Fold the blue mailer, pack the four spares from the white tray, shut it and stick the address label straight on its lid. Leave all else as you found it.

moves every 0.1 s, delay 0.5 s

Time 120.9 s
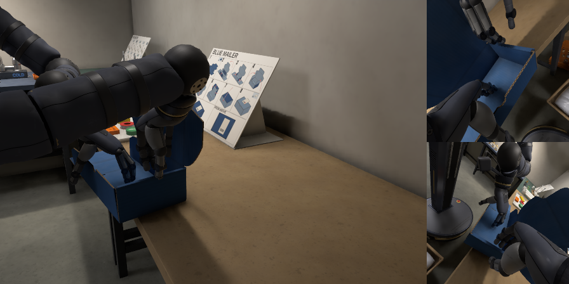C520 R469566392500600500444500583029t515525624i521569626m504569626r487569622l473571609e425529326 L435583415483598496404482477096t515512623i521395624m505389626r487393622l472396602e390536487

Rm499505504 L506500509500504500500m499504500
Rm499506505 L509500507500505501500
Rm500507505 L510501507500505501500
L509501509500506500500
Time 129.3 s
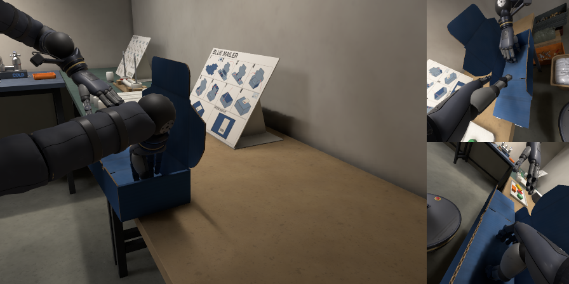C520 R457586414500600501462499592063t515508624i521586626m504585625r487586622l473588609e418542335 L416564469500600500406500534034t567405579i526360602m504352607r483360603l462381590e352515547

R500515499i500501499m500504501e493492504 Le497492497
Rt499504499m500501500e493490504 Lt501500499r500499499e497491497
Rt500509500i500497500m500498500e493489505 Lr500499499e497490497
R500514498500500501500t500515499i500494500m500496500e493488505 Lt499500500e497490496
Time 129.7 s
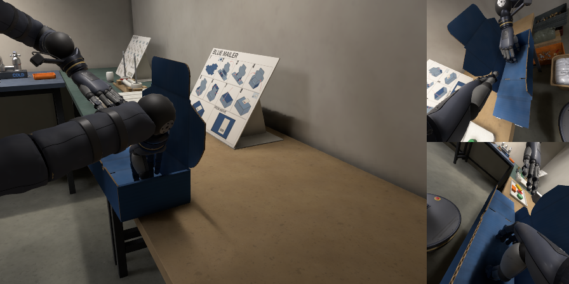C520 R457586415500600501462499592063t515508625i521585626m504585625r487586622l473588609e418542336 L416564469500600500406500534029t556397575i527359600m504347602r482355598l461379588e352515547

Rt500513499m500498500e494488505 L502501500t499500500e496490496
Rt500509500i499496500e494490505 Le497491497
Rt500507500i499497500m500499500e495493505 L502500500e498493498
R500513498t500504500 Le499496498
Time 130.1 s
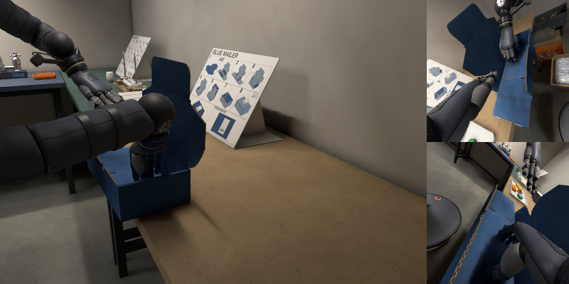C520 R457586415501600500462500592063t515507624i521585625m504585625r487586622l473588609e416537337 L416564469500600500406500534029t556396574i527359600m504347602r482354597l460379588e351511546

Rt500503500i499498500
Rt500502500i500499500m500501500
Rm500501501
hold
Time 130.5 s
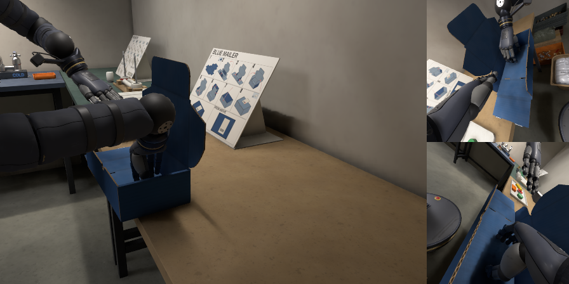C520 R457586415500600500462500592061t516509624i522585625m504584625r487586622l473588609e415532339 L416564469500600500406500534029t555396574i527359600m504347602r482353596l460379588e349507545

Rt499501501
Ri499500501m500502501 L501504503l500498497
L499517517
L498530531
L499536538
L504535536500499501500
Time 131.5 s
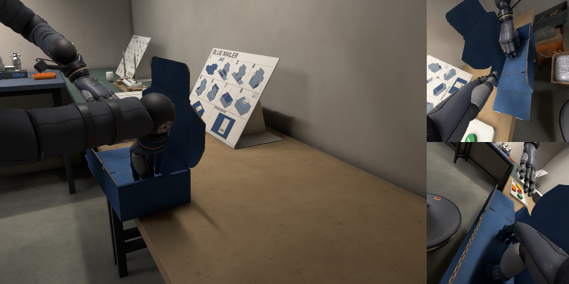C520 R457586415500600501462500592061t516509624i521585625m504584625r487586622l473588609e415531339 L415572477500600500406500534029t555396574i527359600m504347602r482353596l461379588e341505547

L536516489500501500500
L526516477499501498500
L520507473499502497500
L515498475499503498500
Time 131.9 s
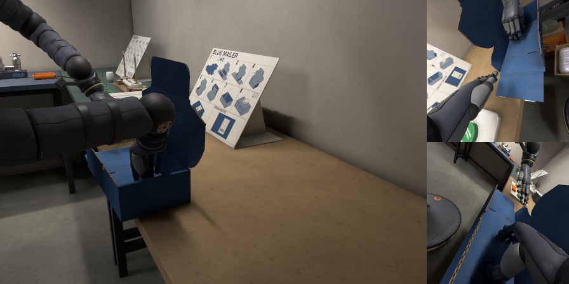C520 R457586415500600501462500592061t515509625i521584625m504584625r487586622l473588609e415531339 L423584490498600501406498534029t555396574i527359600m504347602r482353596l461379588e349504546

L504495474500506499500t501499499
L493495474500508499500t504499498e505500497
L487496474500507500500t504499497e502500498
R496513497t499506500i502503500m500501500 L484499478501505501500t503500498
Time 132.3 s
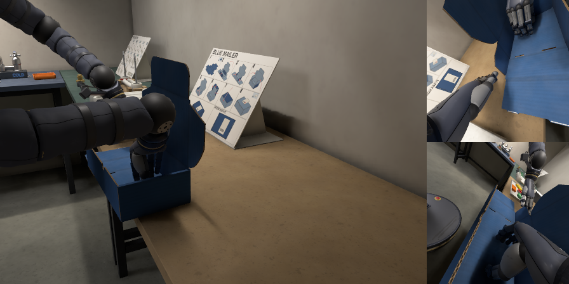C520 R458586415500600501462500592061t516508625i521584625m504584625r487586622l473588609e415531339 L437590484498600501407498537028t554396575i527359600m504347602r482353596l461379588e359509539

Rt499506500i502502500 L479500480t502501500
L475500481500499500500t502501500i501497496
L475500478500497500500t500500501
Rt499505500 L479500474500496500500i502497496
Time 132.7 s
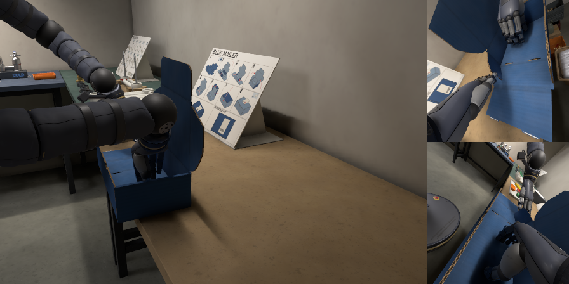C520 R458586415501600501462499593063t516505625i519582625m504585625r487586622l473588609e415531339 L437589475501600499410501544028t553395575i526359600m504347602r482353596l461379588e361510538

L486500469500495500500i503497495
L494499466500495500500i503497495e505520479
L506499465500494500500i502497494e514518474
Rt499504500i501502500 L514500469500493501500i500497496m502500500
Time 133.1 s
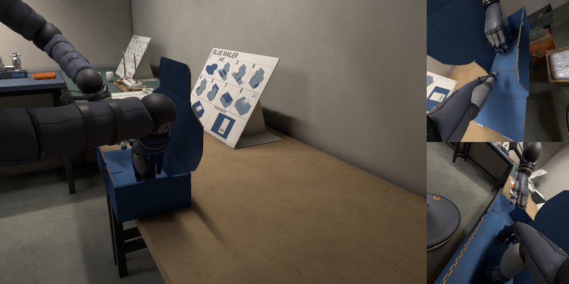C520 R458586415501600501462500593064t516505624i520583625m504585625r487586622l473588609e415531339 L427588466500600500411500545029t556396574i525358600m504347602r482353596l461379588e356515536

L511501482t501500500i499498497
L503496494501499501500t502500500i499499498
L495478500502502504500
L491459500503503507500t503501500m501499499
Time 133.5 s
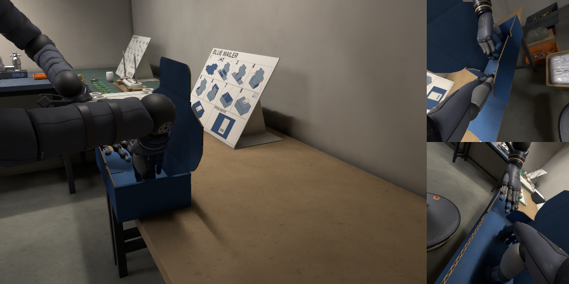C520 R458586415501600501463499593064t516505624i520583625m504585625r487586622l473588609e415531339 L422588453501600500408501538029t555396575i528358599m503347602r482353596l461379588e357524527

L486451500505501511500t501500500e523481507
L481454498506498515500e526483501
L474464494505495516500e522491492
L469476489504492517500m499500500e517500486
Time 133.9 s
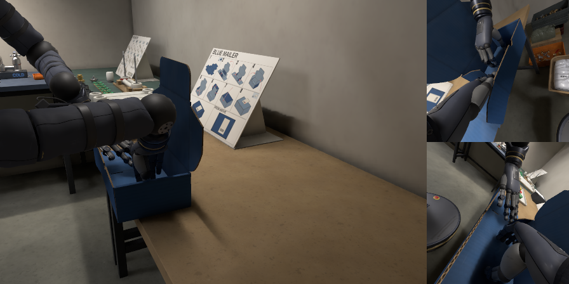C520 R458586415501600501462500593064t516505624i520583625m504585624r487586622l473588609e415531339 L425586447498600500406499533028t555396574i527359600m504347603r482353596l461379588e361525524

L467484486504491516500t501500500
L467488485504491516500
L467490485504490516500
L469493485503491515500t497499500e511505480
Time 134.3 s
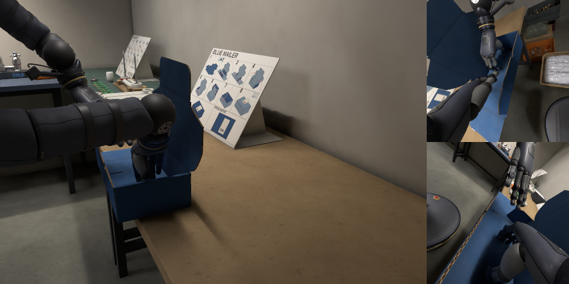C520 R458586415501600501463499593064t516505624i520583625m504585624r487586622l473588609e415531339 L417566446482598506407481532029t557396574i526359600m505346602r482353596l461379587e369519524

L474501487503492513500t496499500e512499487
L482511492503494511500e510495494
L495518502t498499500e505492505
L508519511500502503500t498499500e500492512
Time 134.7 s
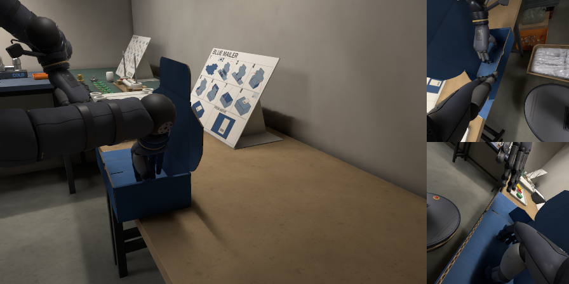C520 R458586415501600501463500593064t516505624i520583625m504585624r487586622l473588609e415531339 L401560440459591507411459518029t558397574i526359600m504346602r482353596l461379587e374523516

L514512517500509501500t499500500e500490515
L515504519500516500500t501500500
L516499520500519500500t502501500
L518499520500519500500
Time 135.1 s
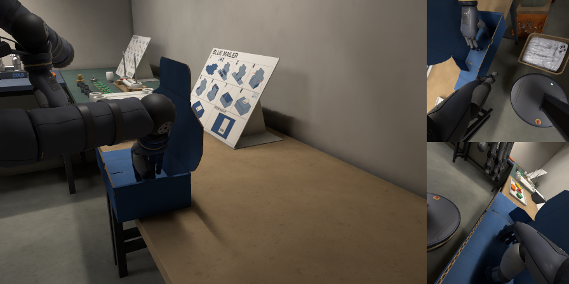C520 R458586415501600501463499593064t516505624i520583625m504585624r487586622l473588609e415531339 L390561435444582505418443507028t555396574i526359600m504346602r482353596l461379587e378521513

L519498519500518500500r500501502
L521497519499518500500t501500500r500501500l500500499
L523497517499518500500r499499499l500499498
L524499515500519500500r498499498
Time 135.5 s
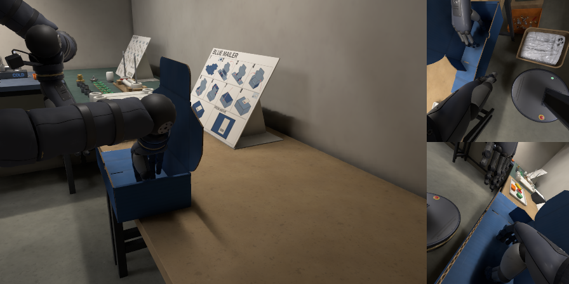C520 R458586415501600501463499593064t516505624i520583625m504585624r487586622l473588609e415531339 L395565443444582514421443520028t554396574i526359600m504346602r482353596l461378587e379516519

L526501512500519500500r498499498e507492500
L528502510500518500500t501500500r498499498e508494497
L529504507500518500500
L530504503500519499500m499498497
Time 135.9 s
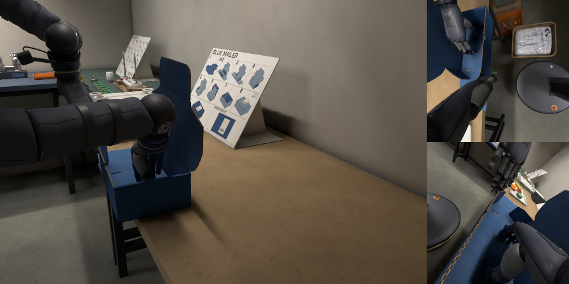C520 R458586415501600501463500593064t516505624i520583625m504585624r487586622l473588609e415531339 L403564452450582528429443541028t556396574i526359600m504346602r484357599l461379588e380509524

L527504499500519499500r501500500
L524503496500518500500m499497496r501500501
L520502493500518500500t499500500
L516501491499517500500m500498498
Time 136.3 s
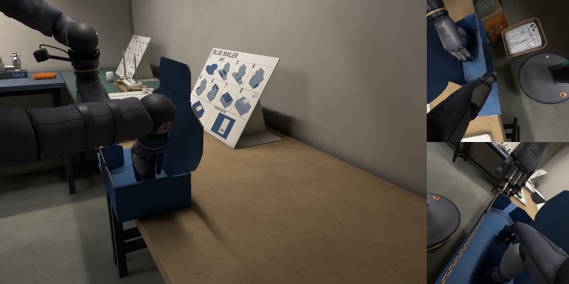C520 R458586415501600501463500593064t516505624i520583624m504585624r487586622l473588609e415531339 L414564458459582541443442559028t557396574i526359600m505348604r482355597l461380588e384506523

L510501493499510500500i501495493m500500501r500500499
L503498498500502500500i501494492r500499498
L493486503500492500500i502494492r500500499l499498497
L485476507499485499500i502495492r500500501
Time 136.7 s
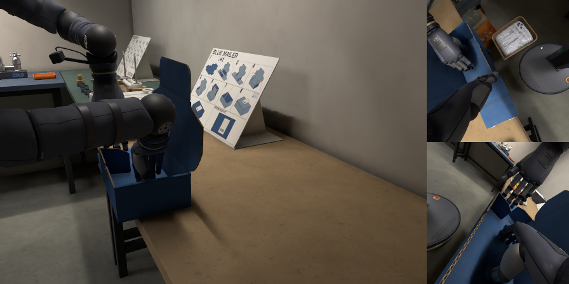C520 R458586415501600501462500593064t516505624i520583624m504585624r487586622l473588609e415531339 L425565458473582551462442572028t557396574i526361602m504347602r482354597l461379588e390503518

L478479509497483498500i502495492
L472489509494484496500i501498497m500499499
L466500509492486494500i500500499m501500500r500500499
L462508508490488491500r500501500
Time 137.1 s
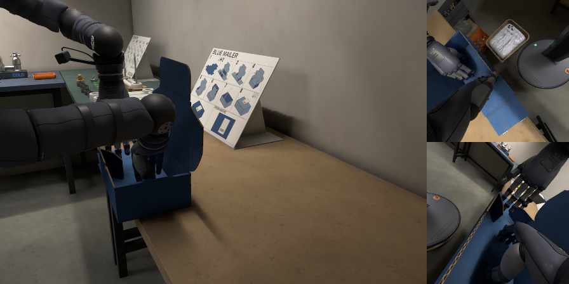C520 R458586415501600501462499593064t516505624i520583625m504585624r487586622l473588609e415531339 L428565456478581554469442575029t556396574i525360601m504346602r482354596l461379588e391502517

L460511507489489491500i500499499m500500499r500500499
L461512505489489491500i500499499m499500500r499500500
L463513503489488491500i500499498m499500500r500499500
L466514502490488490500i500499498
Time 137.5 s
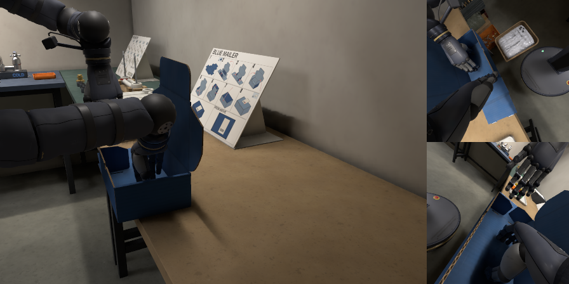C520 R458586415501600501463500593064t516505624i520583625m504585624r487586622l473588609e415531339 L416557459471586542449449569030t556396574i527358599m504346601r483355598l461380588e380504529

L473517498491489489500i500498497m500501500r500501501
L480521494493489488500r500500499
L486525491494488488500r500499499e458515495
L489526490494488488500r500500499e461516490
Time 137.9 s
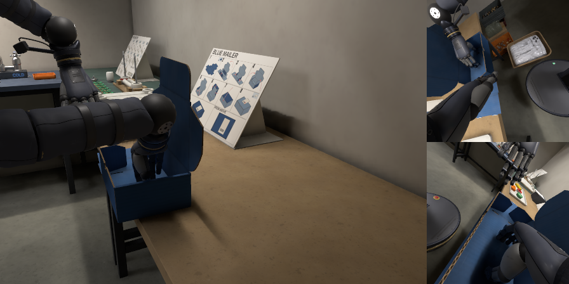C520 R458586415501600501462499593064t516505624i520583625m504585624r487586622l473588609e415531339 L400562461479595523431469566029t556396574i527358600m504346601r482355597l461380588e357510540

L491526489494488487500r500501501e461518486
L492526488495488486500
L493526488495488486500
L494526488494488487500
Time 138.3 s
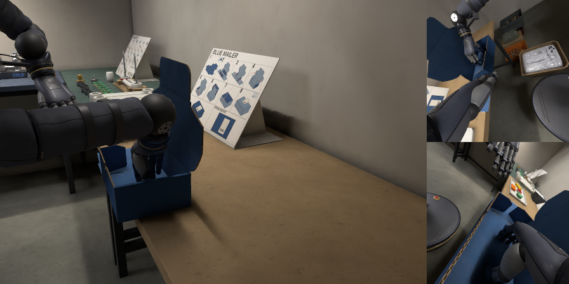C520 R458586415501600501463499593064t516505624i520583625m504585624r487586622l473588609e415531339 L389570459493599508417490555029t556396574i527357597m504347602r482355597l461380588e335515541

L496525487494488487500
L497526487495489486500
L499531488495490486500e479516470
L501533490496492488500
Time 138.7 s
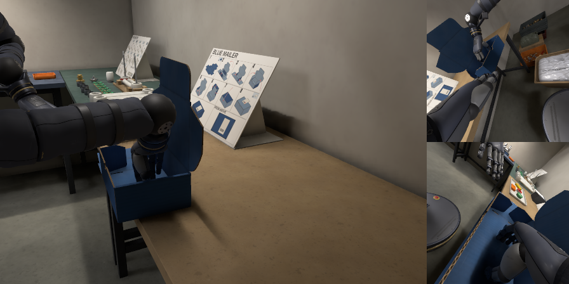C520 R458586415501600501462499593064t516505624i520583625m504585624r487586622l473588609e415531339 L385581453511599499408510539030t556396574i527357597m504347602r482355597l461379588e319523534

L502521494497495493500
hold
hold
hold
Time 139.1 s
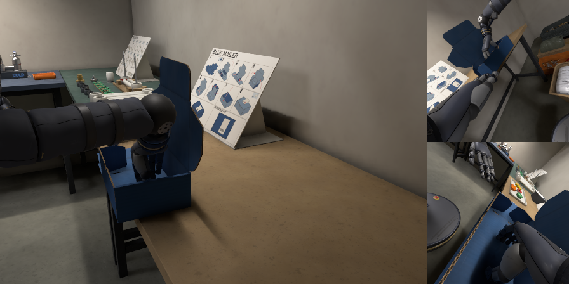C520 R458586415501600501463500593064t516505624i520583625m504585624r487586622l473588609e415531339 L383592448531595495407531521030t556396574i527357597m504347602r482355597l461379588e307530521

hold
hold
hold
hold
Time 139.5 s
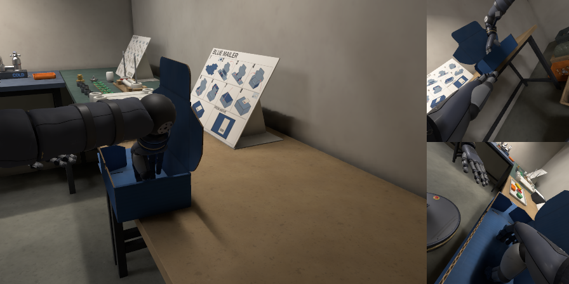C520 R458586415501600501462499593064t516505624i520583625m504585624r487586622l473588609e415531339 L383599445539592493409540514030t556396574i527357597m504347602r482355597l460379588e305532517

L504523500500500497500
L507542499499500494500
L506532498499501495500
L504511499
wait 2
R496491499i501502501
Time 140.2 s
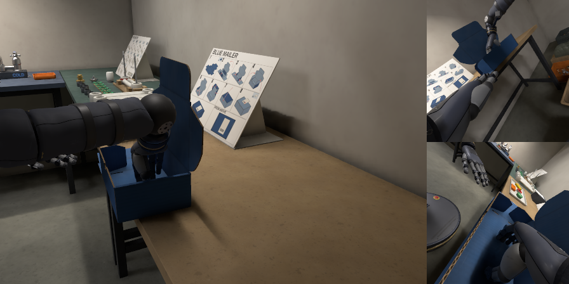C520 R458586415501600501463499593064t515505624i520583625m504585624r487586622l473588609e415531339 L384605446542591494411542514030t556396574i527357597m504347602r482355597l460379588e307535513

R494471503501499502500t499499501i501507501m500505501r500505500l500504499
R492462516508500503500t500487500i500512501m500514501r500514501l499511496
R485470527513500505500t500481499i500519499m500520500r500518500l499515493
R481479534515499506500t501484499r500512499
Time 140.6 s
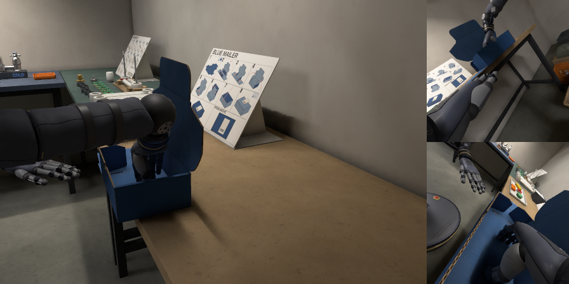C520 R458586415501600501462499593064t516505624i520583625m504585624r487586622l473588609e415531339 L386611445545589493412546515030t556396574i527357597m504347602r482355597l460379588e308536512

R481484537515499506500r500508499l500507496
R481491540512499505500t500497499
R480499540508498504500
R485512530504498502500
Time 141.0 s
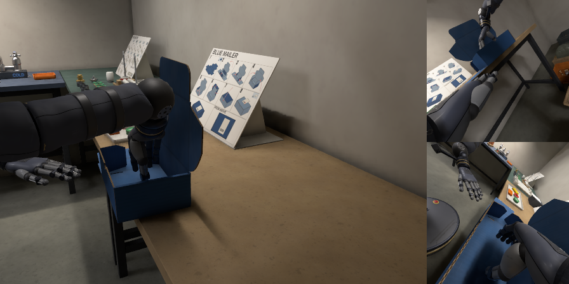C520 R455576419497600507462492592079t515500625i521594626m504594626r487595623l472595607e415531338 L386611445545589493412545515030t556396574i527357597m504347602r482355597l460379587e308536512

R491523517502498501500
R496528507
R499526502
R500521500
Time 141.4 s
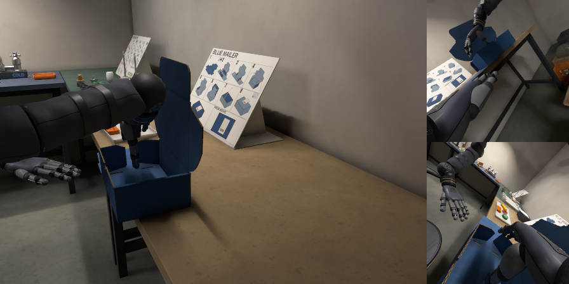C520 R446570436489596526462472588096t515488623i521606624m504606625r487607622l472602604e412536346 L386611445545589493412545515030t556396574i527357597m504347602r482355597l460379587e308536512

R500515499 Ll500499499
R500509499 Ll500500499
hold
Ll500499498
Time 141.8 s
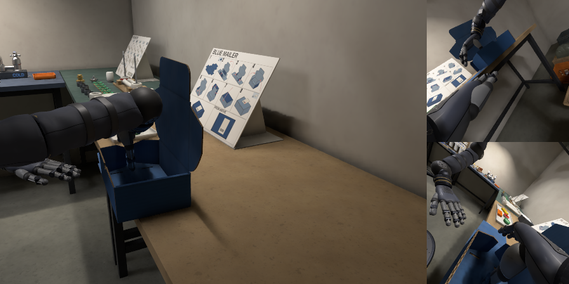C520 R442579443486595528461469586096t515488623i521606624m504606625r487607622l472602603e410539351 L386611445545589493412545515030t556396574i527357597m504347602r482355597l460378587e308536512

Rt500501501
Ll500499499
hold
Rm500493500r500494500l500495503
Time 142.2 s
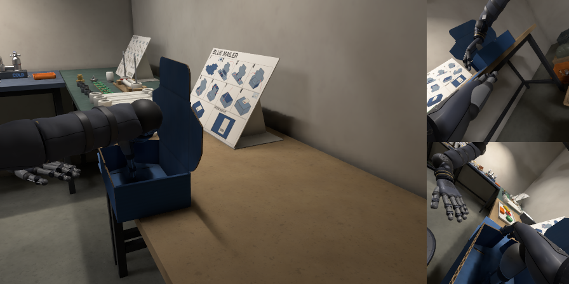C520 R442582443488595527461470587096t515487622i521605624m504606625r487607622l472603603e410539352 L385611445545589493412546515030t556396574i527357597m504347602r482355597l460378587e308536512

Ri501495502m500481501r500485502l498490505
Ri501481505m499481501r499481503l496484507
Ri503481504m499486501r497481501l496483506
Ri502481503m499487501r498481500l498483504
